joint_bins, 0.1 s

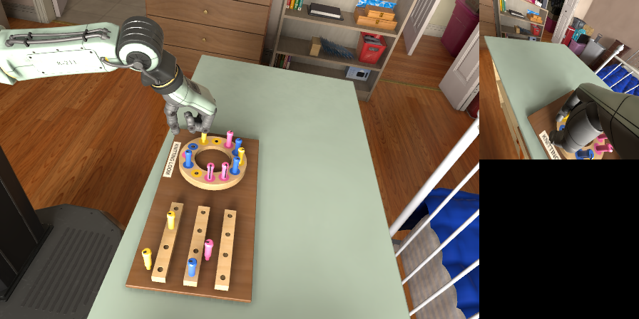R joints -8 -11 113 17 -77 -20, 431 129 68, -18 4 -98, 86 50 -13, 10, tips 19 35 149, 21 77 150, 8 52 89, -13 48 80. Torso joints 746. Camera 573 -467 582, 0 71 -70, 98 13 13

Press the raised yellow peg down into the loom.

128 128 126 128 130 127 22 128 128 128 128 128 128 128 128 128 128 128 128 128
